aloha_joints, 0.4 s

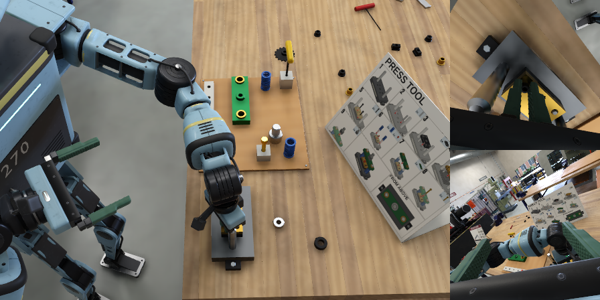R joints 61 31 -16 137 -114 68 36, 410 -86 454, 56 83 -9, 77 -55 -33, 110. L joints 87 10 -82 61 74 -87 105, 563 64 67, 1 0 -100, -82 57 -1, 12. Torso joints 502. Base. Camera 771 -382 1102, -24 52 -82, 93 38 -3
[1.517, 0.174, -1.439, 1.060, 1.300, -1.517, 1.838, 0.10, 1.068, 0.538, -0.271, 2.383, -1.994, 1.191, 0.636, 1.00, 0.502, 0.000, 0.000, 0.000]

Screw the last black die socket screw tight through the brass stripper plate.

[1.545, 0.172, -1.487, 1.052, 1.349, -1.498, 0.961, 0.00, 1.069, 0.538, -0.270, 2.384, -1.994, 1.191, 0.637, 1.00, 0.502, 0.000, 0.000, 0.000]
